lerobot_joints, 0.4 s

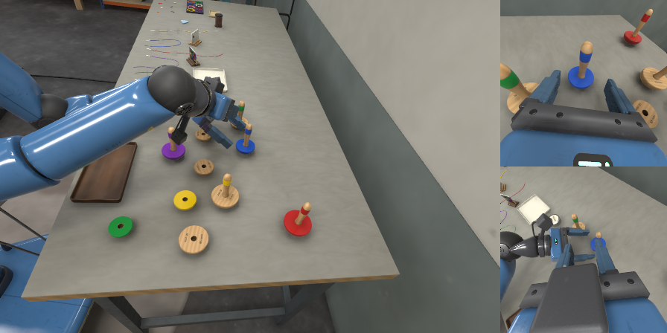R joints -37 54 56 27 -64 -33, 648 327 184, 30 74 -60, 93 -37 1, 42. L joints 30 19 87 48 -64 127, 676 387 51, 85 -28 -46, -32 -95 -1, 83. Torso joints 582. Camera 705 -186 558, 4 67 -74, 99 9 14
{"right_j1.pos": -37.0, "right_j2.pos": 54.2, "right_j3.pos": 55.5, "right_j4.pos": 27.3, "right_j5.pos": -63.8, "right_j6.pos": -33.2, "right_grip.pos": 45, "left_j1.pos": 29.9, "left_j2.pos": 19.2, "left_j3.pos": 87.3, "left_j4.pos": 47.6, "left_j5.pos": -63.9, "left_j6.pos": 126.9, "left_grip.pos": 88, "t1.pos": 582.0}

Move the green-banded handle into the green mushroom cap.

{"right_j1.pos": -40.0, "right_j2.pos": 53.1, "right_j3.pos": 57.6, "right_j4.pos": 25.3, "right_j5.pos": -64.5, "right_j6.pos": -30.4, "right_grip.pos": 45, "left_j1.pos": 39.3, "left_j2.pos": 16.4, "left_j3.pos": 94.3, "left_j4.pos": 54.0, "left_j5.pos": -72.5, "left_j6.pos": 123.4, "left_grip.pos": 88, "t1.pos": 582.0}
